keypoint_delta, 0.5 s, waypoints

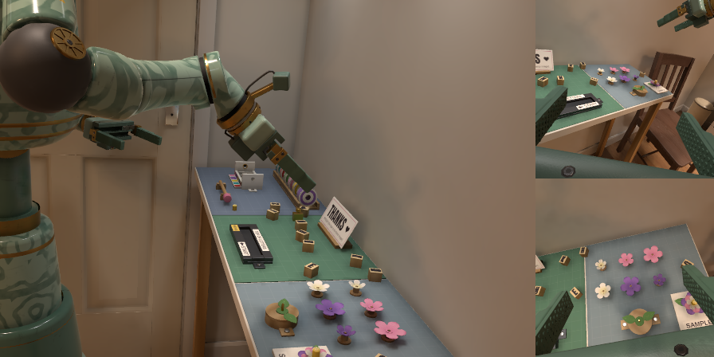R 70 266 876, 72 67 17, 23 0 -97, 110. L -264 338 1235, 84 11 -53, -52 -8 -85, 110. Base. Camera 1353, 3 31 95, 100 -9 0

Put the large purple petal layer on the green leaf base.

R500627501 L500626499499501501499502501 B500500500
